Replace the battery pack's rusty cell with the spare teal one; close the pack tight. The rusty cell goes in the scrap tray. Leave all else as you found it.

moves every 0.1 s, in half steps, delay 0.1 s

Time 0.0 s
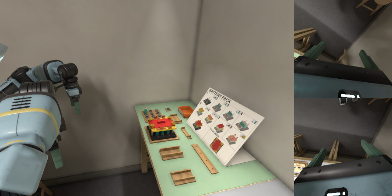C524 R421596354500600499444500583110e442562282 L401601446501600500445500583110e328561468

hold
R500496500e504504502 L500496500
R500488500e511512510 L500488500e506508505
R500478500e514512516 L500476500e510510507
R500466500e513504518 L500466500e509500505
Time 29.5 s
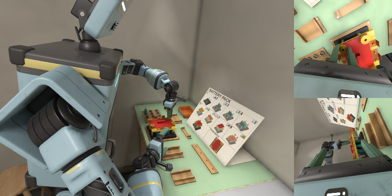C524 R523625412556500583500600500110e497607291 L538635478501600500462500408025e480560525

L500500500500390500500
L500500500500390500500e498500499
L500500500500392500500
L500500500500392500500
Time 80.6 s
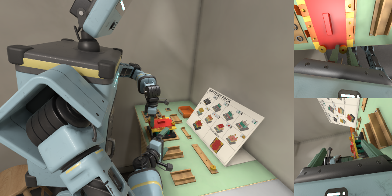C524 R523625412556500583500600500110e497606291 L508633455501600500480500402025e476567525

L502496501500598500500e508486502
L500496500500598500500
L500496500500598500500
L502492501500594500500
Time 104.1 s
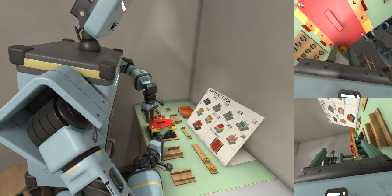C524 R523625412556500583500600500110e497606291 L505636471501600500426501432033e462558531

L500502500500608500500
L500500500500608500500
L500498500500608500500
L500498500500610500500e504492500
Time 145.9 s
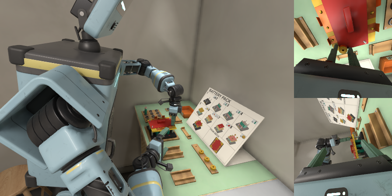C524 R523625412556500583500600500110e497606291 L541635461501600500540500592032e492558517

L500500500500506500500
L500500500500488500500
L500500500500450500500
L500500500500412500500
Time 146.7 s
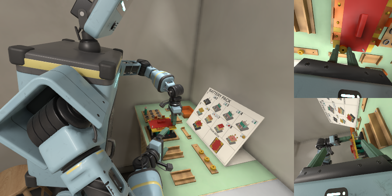C524 R523625412556500583500600500110e497606291 L542635461501600500479500598025e492559517

L500500500500390500500
L500500500500392500500e498504499
L500500500498392499500
L500500500498390499500
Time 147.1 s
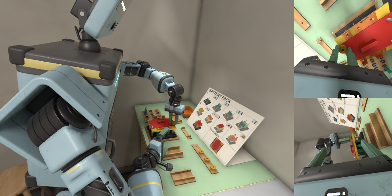C524 R523625412556500583500600500110e497606291 L541635461501600500414501551025e491561517

L501500498500390500500
L501500498500392500500
L501500498498392499500e497504501
L501500498498390499500
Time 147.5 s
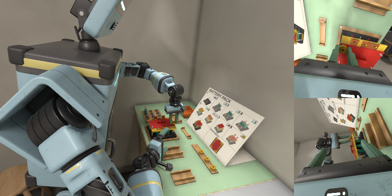C524 R523625412556500583500600500110e497606291 L541635461500600500404500472025e491564517

L501500498500390500500
L501500498500392500500
L501500498498392499500
L501500498498390499500e497504501
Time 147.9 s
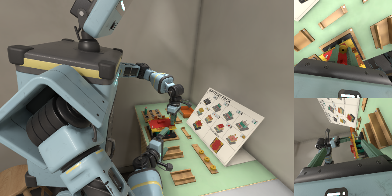C524 R523625412556500583500600500110e497606291 L541635461500600500455500411025e490565517

L501500498500390500500
L501500498500390500500
L500500500500390500500
L500500500500392500500
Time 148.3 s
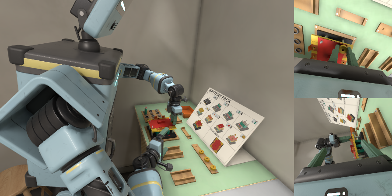C524 R523625412556500583500600500110e497606291 L541635461501600499536499407025e489567517

L500498500500392500500
L500496500500392500500e498504499
L500496500500390500500
L500498500500398500500
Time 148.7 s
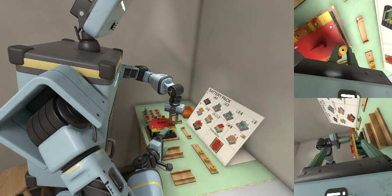C524 R523625412556500583500600500110e497606291 L541635461501600499593499462025e488569517

L500500500500436500500
hold
hold
hold
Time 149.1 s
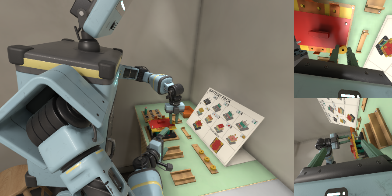C524 R523625412556500583500600500110e497606291 L542635461501600500599499510025e488571517

L500498500500542500500
L500496500500582500500
L500496500500596500500e505484503
L500496500500598500500
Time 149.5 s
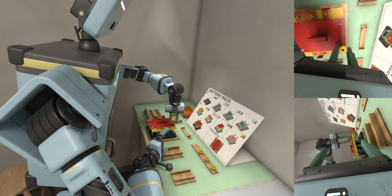C524 R523625412556500583500600500110e497606291 L541634461501600499598499480025e488570517

L500496500500598500500
L500496500500598500500
L500498500500598500500
L500496500501598498500
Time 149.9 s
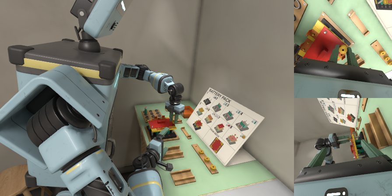C524 R523625412556500583500600500110e497606291 L541634461501600499559499419025e489567517

L500496500501598498500e504484502
L500496500500598500500
L502496501500598500500
L500498500500598500500
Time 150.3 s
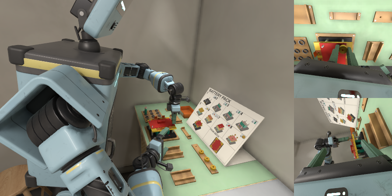C524 R523625412556500583500600500110e497606291 L542633461501600500489500401025e490565517

L500496500500598500500
L500496500500598500500
L500496500500598500500e504486500
L501496498500592500500
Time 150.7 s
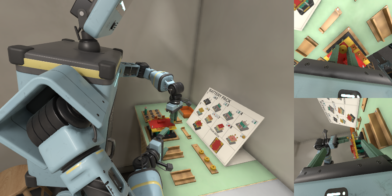C524 R523625412556500583500600500110e497606291 L542632461501600499425500434025e490564518

L502486496500566500500
L505480494500540500500
L515480485500532500500
L525486475502536501500
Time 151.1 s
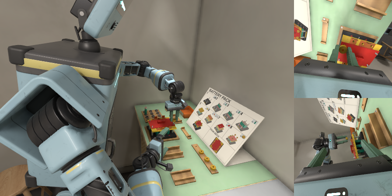C524 R523625412556500583500600500110e497606291 L542630460501600499402501479025e491561517

L531494467502538501500
L536500462500538500500
L536508462498538499500
L535512464498538499500
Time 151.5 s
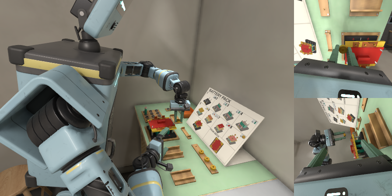C524 R523625412556500583500600500110e497606291 L548628454500600500400500507025e498561511

L532516465501536498500
L531518467501536498500
L530522468500538500500
R496500503500500500489 L530526468500538500500
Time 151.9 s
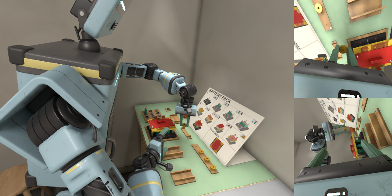C524 R523625412556500583500600500110e497606291 L556631446501600500406501535025e505563503

R483506516 L530528468500538500500
R465514532500500500478 L530526468500538500500
R448524547e487534547 L528526467501538498500
R437528560500500500475e482538560 L528526467501538498500
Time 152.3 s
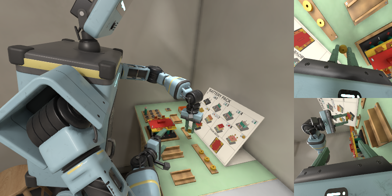C524 R519626416556500583500600500085e495609294 L562637439500600500420500561025e511566494

R435530568 L529528470500538500500
R444530572500500500482 L528526472498538499500
R457528573 L521534477498538499500
R468526574499500502488e483522575 L516538483500536500500
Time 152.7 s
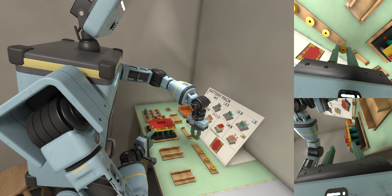C524 R506633430556499583500600500047e490618309 L569643432500600500441500581025e515569485

R479524575 L509540491500532500500
R484522573500498500493 L504534497501524498500
R488520561 L499528502501514498500
R491514547 L498522499
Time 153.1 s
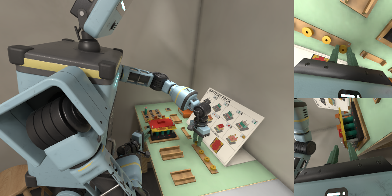C524 R501638446556499583500600501028e486622325 L571651430501600500462500592025e516572480

R495508527 L500514500
hold
hold
hold
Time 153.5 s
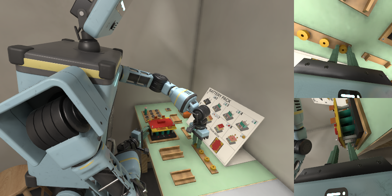C524 R500640453555499583500600501028e484622332 L571654430501600500464500593025e516574479

R511496522 L500500500500500500510
R523492542501500503500
R530494550
R531500548e511486549 L500498500
